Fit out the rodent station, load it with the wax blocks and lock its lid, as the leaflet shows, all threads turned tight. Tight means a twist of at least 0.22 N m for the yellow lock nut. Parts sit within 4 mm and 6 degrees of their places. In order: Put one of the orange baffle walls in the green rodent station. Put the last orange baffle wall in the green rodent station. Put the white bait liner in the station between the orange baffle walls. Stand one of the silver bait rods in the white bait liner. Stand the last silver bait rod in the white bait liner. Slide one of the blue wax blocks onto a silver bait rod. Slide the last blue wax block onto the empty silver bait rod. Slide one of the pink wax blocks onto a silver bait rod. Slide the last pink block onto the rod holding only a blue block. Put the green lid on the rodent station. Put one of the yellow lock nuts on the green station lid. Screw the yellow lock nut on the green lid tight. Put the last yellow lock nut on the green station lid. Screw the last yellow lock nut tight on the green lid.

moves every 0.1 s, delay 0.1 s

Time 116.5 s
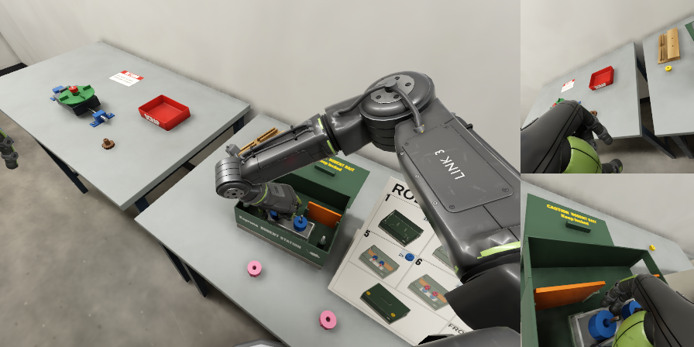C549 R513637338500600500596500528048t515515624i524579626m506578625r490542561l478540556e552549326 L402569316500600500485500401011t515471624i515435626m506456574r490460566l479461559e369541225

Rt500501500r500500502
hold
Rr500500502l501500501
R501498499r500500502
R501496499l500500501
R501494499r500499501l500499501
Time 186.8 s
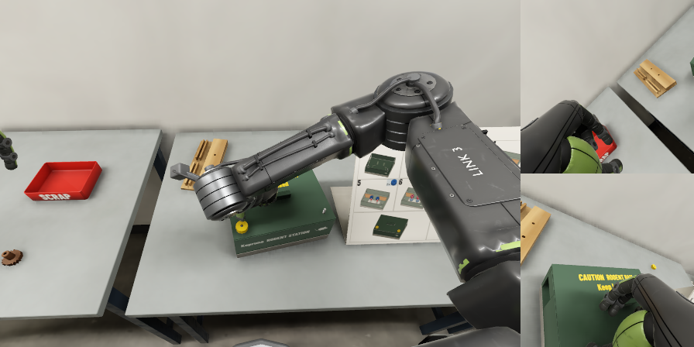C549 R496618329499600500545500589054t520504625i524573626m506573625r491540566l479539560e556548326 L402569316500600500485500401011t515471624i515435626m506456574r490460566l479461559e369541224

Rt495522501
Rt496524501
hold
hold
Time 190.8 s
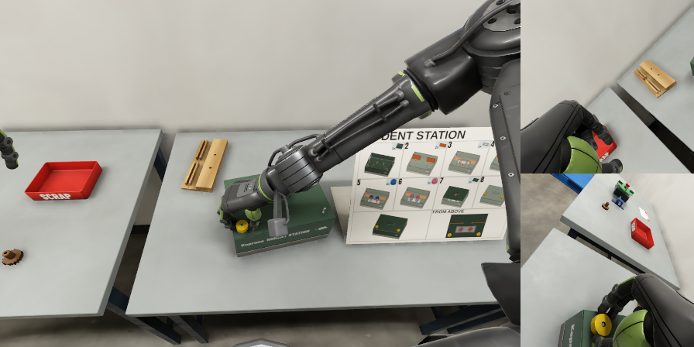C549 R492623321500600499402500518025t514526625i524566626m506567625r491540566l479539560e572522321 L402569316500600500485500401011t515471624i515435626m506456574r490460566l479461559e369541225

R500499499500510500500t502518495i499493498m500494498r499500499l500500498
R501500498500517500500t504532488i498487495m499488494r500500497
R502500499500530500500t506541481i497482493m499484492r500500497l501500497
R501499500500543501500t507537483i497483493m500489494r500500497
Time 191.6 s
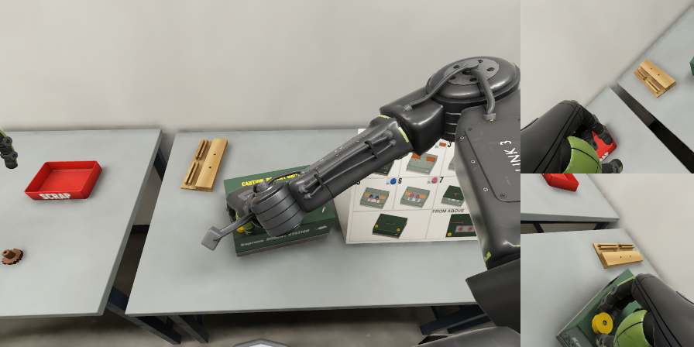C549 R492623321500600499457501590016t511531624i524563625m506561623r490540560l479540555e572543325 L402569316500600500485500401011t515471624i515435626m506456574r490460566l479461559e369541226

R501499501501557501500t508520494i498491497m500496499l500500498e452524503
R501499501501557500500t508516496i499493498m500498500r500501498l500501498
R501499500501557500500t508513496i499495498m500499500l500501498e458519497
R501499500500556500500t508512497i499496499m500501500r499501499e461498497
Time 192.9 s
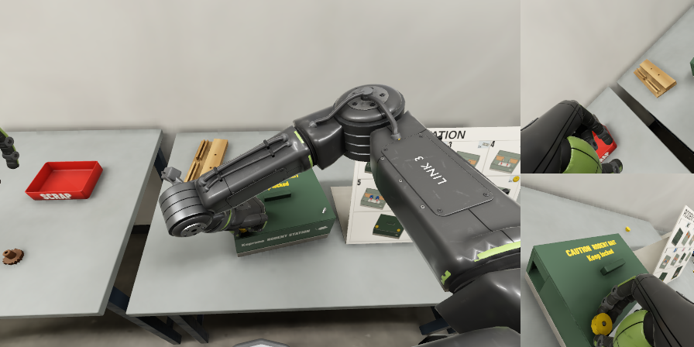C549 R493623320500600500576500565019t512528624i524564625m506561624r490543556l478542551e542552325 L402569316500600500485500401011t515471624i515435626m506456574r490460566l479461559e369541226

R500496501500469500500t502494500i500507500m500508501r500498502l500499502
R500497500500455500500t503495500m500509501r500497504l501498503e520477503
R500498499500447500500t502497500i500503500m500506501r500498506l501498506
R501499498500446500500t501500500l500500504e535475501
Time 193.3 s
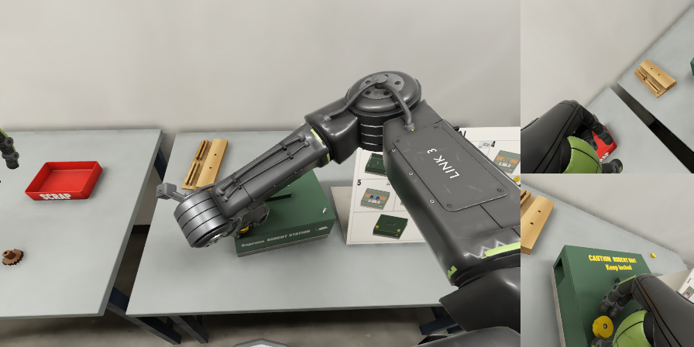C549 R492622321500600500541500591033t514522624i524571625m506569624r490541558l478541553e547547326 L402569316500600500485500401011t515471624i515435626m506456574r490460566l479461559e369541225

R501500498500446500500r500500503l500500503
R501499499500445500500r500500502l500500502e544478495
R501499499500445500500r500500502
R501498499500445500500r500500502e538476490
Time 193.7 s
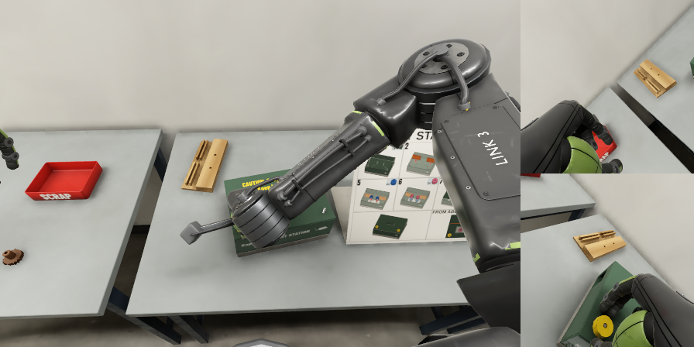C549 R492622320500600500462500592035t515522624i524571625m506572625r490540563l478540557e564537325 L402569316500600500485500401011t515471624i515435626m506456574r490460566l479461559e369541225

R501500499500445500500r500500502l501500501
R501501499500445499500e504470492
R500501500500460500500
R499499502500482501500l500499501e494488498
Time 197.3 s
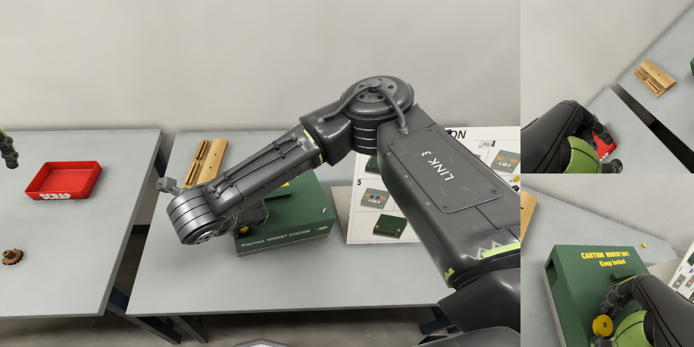C549 R492622321500600500553500585029t515524624i524567624m506568625r490542557l478541551e545548326 L402569316500600500485500401011t515471624i515435626m506456574r490460566l479461559e369541225

R500499499500445500500l500500504e539477501
R500498499500445500500r500499504l500499504
R500498499500445500500r500500502l501499504e543477494
R501499498500445500500r500500502
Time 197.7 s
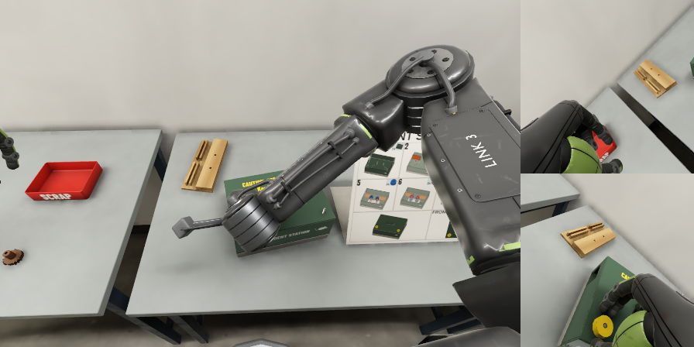C549 R492623321500600500475500597034t515522624i524571625m506571625r490540564l478540557e561539326 L402569316500600500485500401011t515471624i515435626m506456574r490460566l479461559e369541225

R501499498500445500500e534476490
R501500499500445500500r500500501
R501501500499448500500e500469492
R500500500499466500500
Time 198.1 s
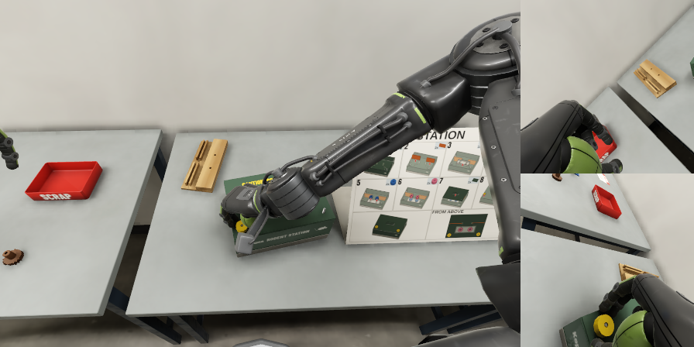C549 R491623320501600500413501548035t515522624i524571625m506571625r490540566l479539559e573529322 L402569316500600500485500401011t515471624i515435626m506456574r490460566l479461559e369541225

R499498501500487501500
hold
R502499500
hold
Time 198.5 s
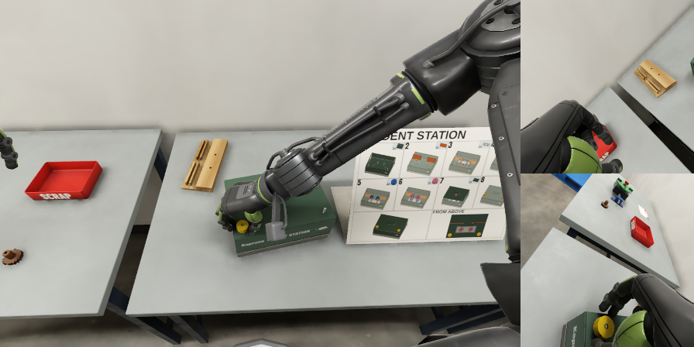C549 R492623320500600499402500520035t515522624i524571625m506571625r490540566l479539559e572522321 L402569316500600500485500401011t515471624i515435626m506456574r490460566l479461559e369541225

hold
Rt500510500i500495500m500496500
R501499500500502500500
R501499500500504500500t500504500i500495500m500496500
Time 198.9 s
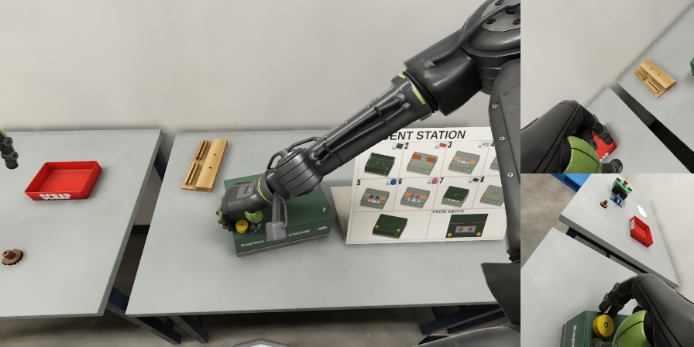C549 R492623320500600499402500520032t515523624i524570626m506571625r490540566l479539559e571522321 L402569316500600500485500401011t515471624i515435626m506456574r490460566l479461559e369541225

R501499500500506501500t500498500i500495500m500496500
R501500500500511501500m500496500
R501500499500519500500t501506499i500498499m500499499
R502500498500533500500t502523493i499491496m500492496r500500498l500500498
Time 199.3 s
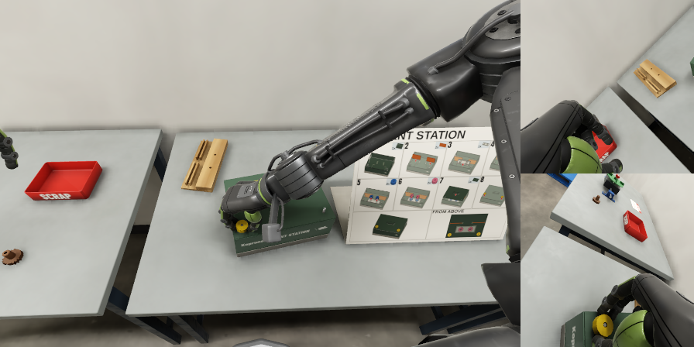C549 R492623320499600499405500530024t514525624i524564626m506565625r490540566l479539559e575526321 L402569316500600500485500401011t515471624i515435626m506456574r490460566l479461559e369541225

R502500499500546500500t503527491i498489496m500491496r500500497e497536508
R501499500501552501500t505528489i498486495m500490496l501500497
R500499500501554500500t506531488i497483494m499488495r500500497e461526510
R500499500501555500500t507534485i497481493m499486494r500500497l501501497
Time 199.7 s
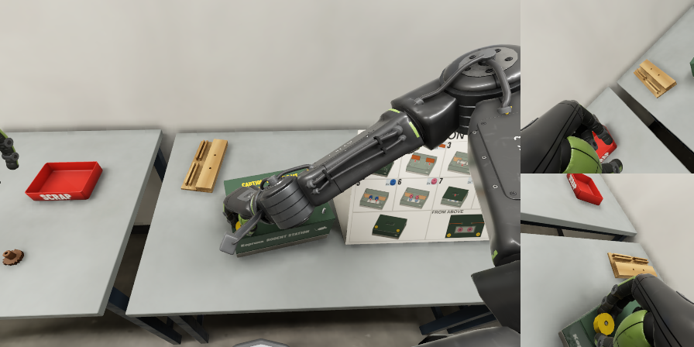C549 R491624320499600499439500579018t513530623i524563625m506563624r490540563l479539557e573541324 L402569316500600500485500401011t515471624i515435626m506456574r490460566l479461559e368541225

R500499501501555500500t508536483i496480492m499485493e452522505
R501499501501555500500t509537482r500500497l500500498
R502499500500555500500t509535484i497482493m500487494l500500498e461525498
R502499500500556500500t508531487i498484494m500489495r500501497l500500498e463519496
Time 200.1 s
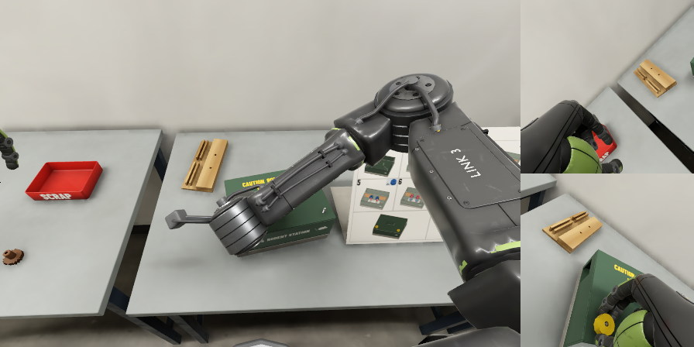C549 R492624321499600500514500599017t512530624i523563625m505562623r490540560l479540554e555551326 L402569316500600500485500401011t515471624i515435626m506456574r490460566l479461559e369541225

R502499500500553500500t507528489i499486495m501491496l500501498e464499496
R502499500501535500500t506524491i499488496m500493497r500501498e477489498
Rt506522492m500494497r500501499l500501499
R502499501500503500500t506519494i498489497m500495498l500501499
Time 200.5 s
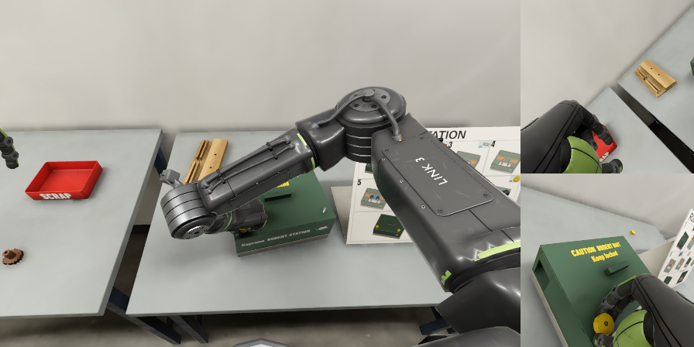C549 R492623320499600500575500567018t513530624i524563625m506562624r490541557l479540552e543553325 L402569316500600500485500401011t515471624i515435626m506456574r490460566l479461559e369541225

Rt506518494r499501499
Rt505520493r499501499
R501499501t504517495i498491497m500496498
R501499501500499500500t501507499i499497499m500498500r501500500
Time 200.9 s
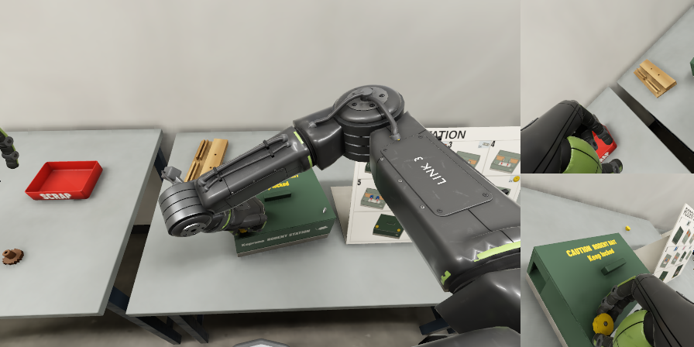C549 R492623321499600500577500564018t514529624i524563625m506562623r490542556l478541551e542553325 L402569316500600500485500401011t515471624i515435626m506456574r490460566l479461559e369541226

R502499501500497500500t500499500i500501500m500501500
R502497500500488500500t500497500i500503500m500503500
R501496500500478500500t500496500i500505500m500505500
R500497500500464500500t501495500i500507500m500508501r500499504l500500503
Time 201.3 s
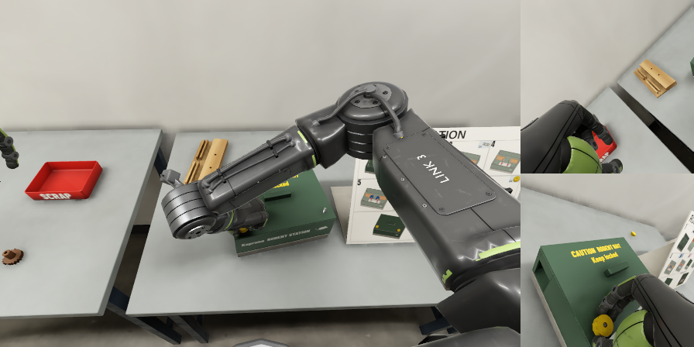C549 R492623321499600500568500573024t514525624i524565625m506564624r491542556l478541551e543552325 L402569316500600500485500401011t515471624i515435626m506456574r490460566l479461559e369541225

R500498500500453499500m500506501r499499504l500499503e522479503
R501498499500447499500t501498500r499499507l501498506e529474502
R501499499500445500500l500499503
R500499499500445500500m500501501r500499504l500500503e543477498
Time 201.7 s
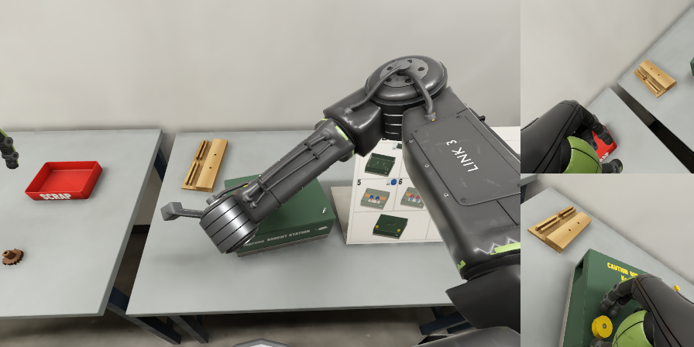C549 R492622321500600500506500600034t514522624i524571625m506571625r490541562l479540556e552544326 L402569316500600500485500401011t515471624i515435626m506456574r490460566l479461559e369541225

R501499499500445500500r500500502l500500502
R501499499500445500500r500500502e541478491
R501500499500446500500
R500500499500445500500l500500501
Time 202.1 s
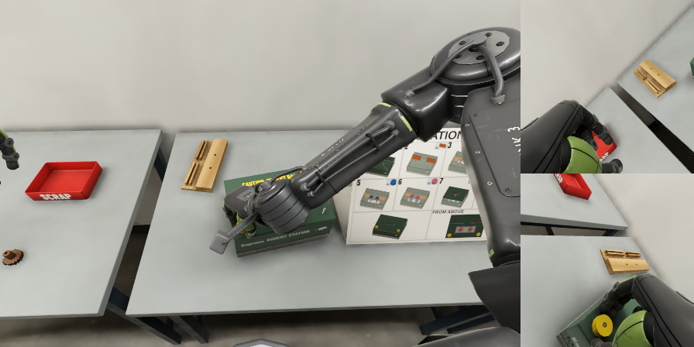C549 R492623320500600500431500573035t515522624i524571625m506572625r490540565l478540558e570534324 L402569316500600500485500401011t515471624i515435626m506456574r490460566l479461559e369541225

R500501500500448500500e499469493
R500500501500466500500e491477496
hold
R501499500499498501500
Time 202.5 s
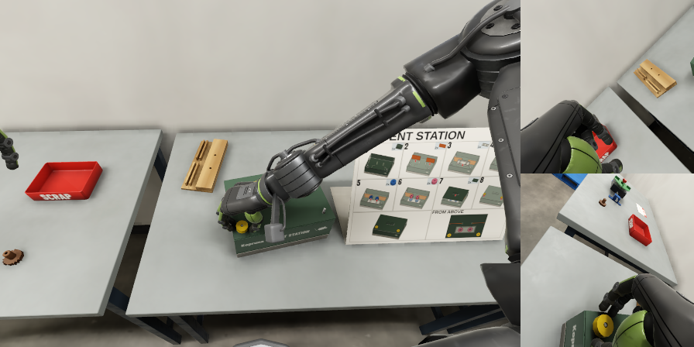C549 R492623320500600500402500520035t515522624i524571625m506572625r490540566l478540559e572524321 L402569316500600500485500401011t515471624i515435626m506456574r490460566l479461559e369541225

Rl501499501
hold
hold
hold
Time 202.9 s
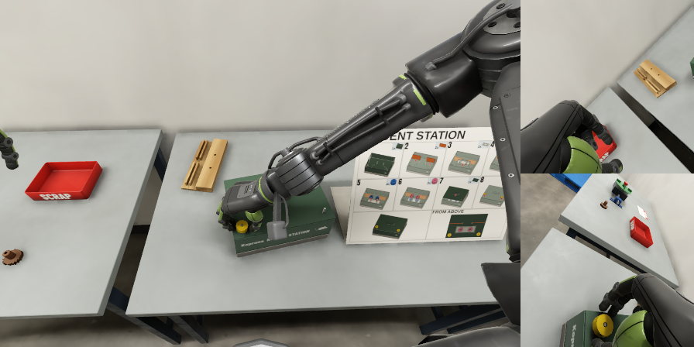C549 R492623320499600499402500520035t515522624i524571625m506572625r490540566l479539560e572523321 L402569316500600500485500401011t515471624i515435626m506456574r490460566l479461559e369541225

R500499499500501500500t500505500i500495500m500495500
R500500499500502500500
R501500498500504500500i500495500m500495500
R502499499500506500500t501499500i500495500m500495500
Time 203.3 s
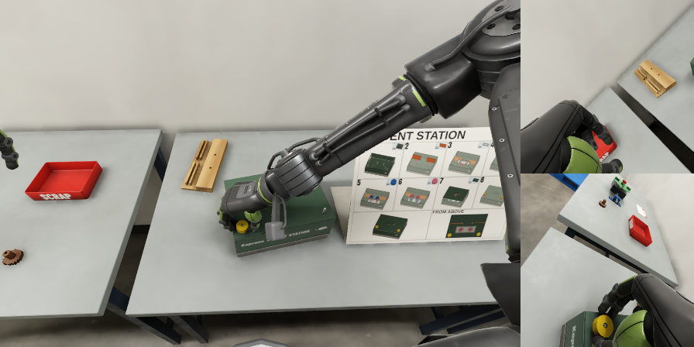C549 R491623320500600499402500522028t514524624i524567625m506567626r490540566l479539560e573524321 L402569316500600500485500401011t515471624i515435626m506456574r490460566l479461559e369541225

R501499499500511500500t501506499i499498500m500497499
R501500499500519500500t503525492i498490496m500490495r500500498l500501498
R501500499500533500500t506545479i497479491m499480489r500500497l501500497e509531505
R501499500501546501500t509552469i497475488m499475486l501500497
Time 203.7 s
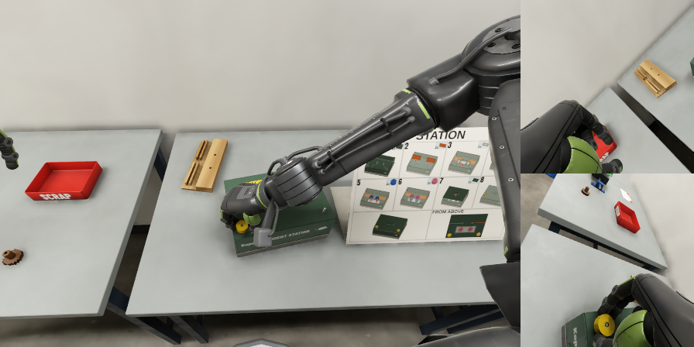C549 R492624320500600499410501543019t514528624i523562624m506563624r490540565l479539559e576530322 L402569316500600500485500401011t515471624i515435626m506456574r490460566l479461559e369541225

R501498501501552501500i496475489r500500497l501500497e478530509
R501498502501555500500t507548471r500500497
R501499501501556500500t504544475i498476490m500478488l500500498e453523508
R502499501501555500500t502539480i495483493m501481491r500500497l500500498e454522505
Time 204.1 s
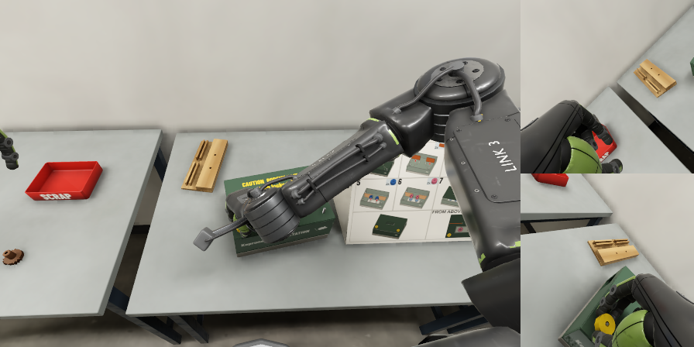C549 R491624320499600499465501594016t516530624i527560624m505563624r490540561l479539555e569544325 L402569316500600500485500401011t515471624i515435626m506456574r490460566l479461559e369541225

R502499501501555500500t503533486i494489496m499484494l500500498
R503499501500555500500t505526491i495493498m496487495r500501497l500501498e462525498
R504499500500555500500t506517495i497496499m496490496r500501497l500501498e465518496
R505499500500553500500t505510497i499498499m499493497l500501498e465498496
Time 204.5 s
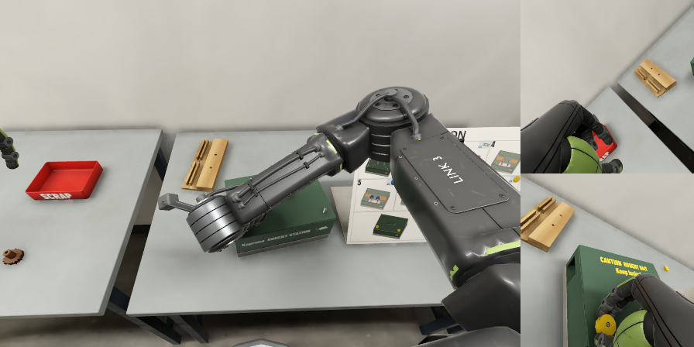C549 R492623321499600500544501590018t513530624i524561625m506564625r490540558l479540553e552554326 L402569316500600500485500401011t515471624i515435626m506456574r490460566l479461559e369541225

R504499499500535499500t503507498i499499499m500495498r500501498e477489498
R503499499500514499500t501509498i499498499m500494498l500501499
Rt500516495i499494498m500492497r499502500l500501500
Rt502526491i498489497m500488495
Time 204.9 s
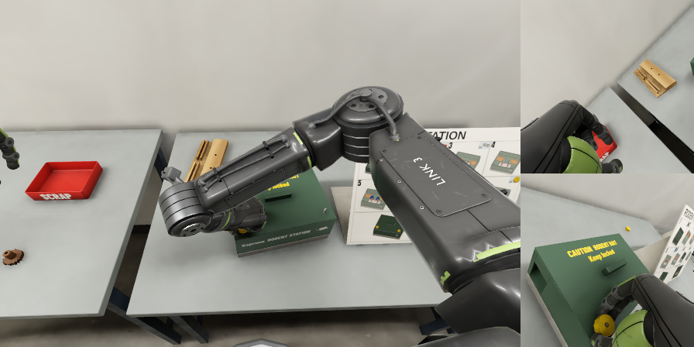C549 R492624321500600500577500564020t516528624i523562625m506563625r490541556l478541551e542553325 L402569316500600500485500401011t515471624i515435626m506456574r490460566l479461559e369541225

Rt502527491m500488495
R502499499500498500500t500510498i499496499m500496499r500499500
R502499499500496500500t500498500i500502500m499501500r501499499
R502498499500489500500t500496500i500504500m499503500
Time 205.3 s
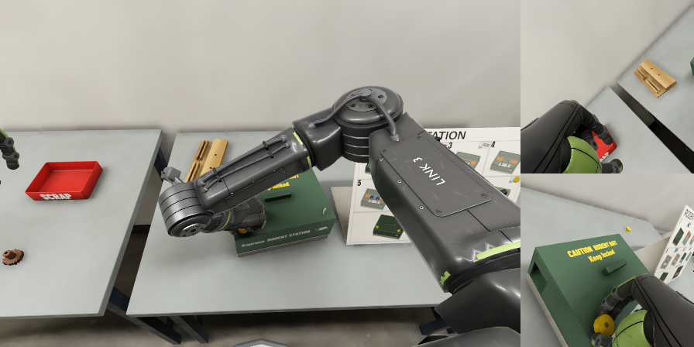C549 R492624321500600500576500565019t516528624i523562625m506563625r490542556l478542551e542553325 L402569316500600500485500401011t515471624i515435626m506456574r490460566l479461559e369541225

R502496499500478500500t500495500i500505500m500505500
R501496500500464500500t499494500i500507500m500507500r500499502l500499501
R500498500500452500500t498496500r500499506l501497503e522476503
R500499500500447500500t499499500r500499505l501498505
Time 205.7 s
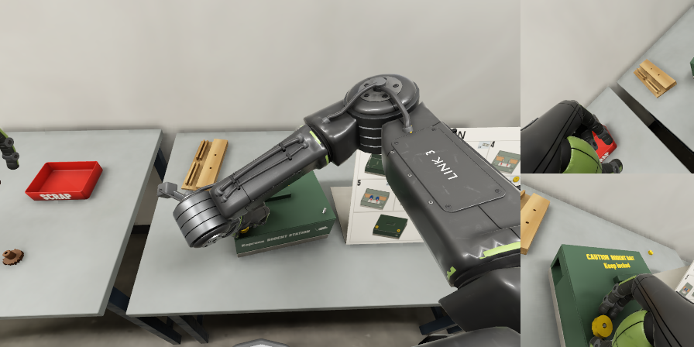C549 R492623321500600500544500590032t516522624i523569625m506569625r491541557l478541552e546549326 L402569316500600500485500401011t515471624i515435626m506456574r490460566l479461559e369541225

R500499499500446500500i500502500e536477500
R500499499500445500500r499500505l500500502
R501499499500445500500l500500502e543478494
R501498499500445500500
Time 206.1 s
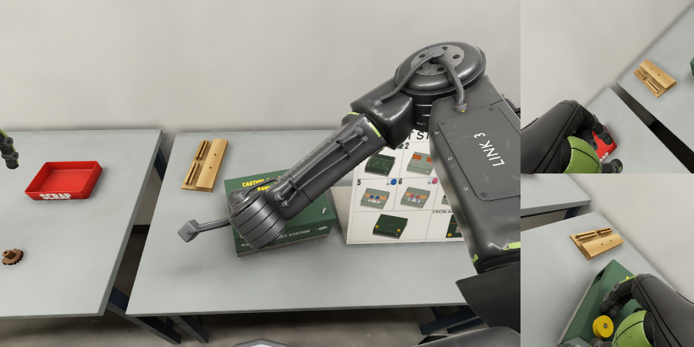C549 R492623321500600500466500594035t515522624i523571625m506571625r490540563l479539556e561539326 L402569316500600500485500401011t515471624i515435626m506456574r490460566l479461559e369541225

R501498499500445500500m501501500l500500502e534476490
R501500499500445500500r500500501
R501502500500447500500l500500502e499470492
R500501501500466500500e492480496
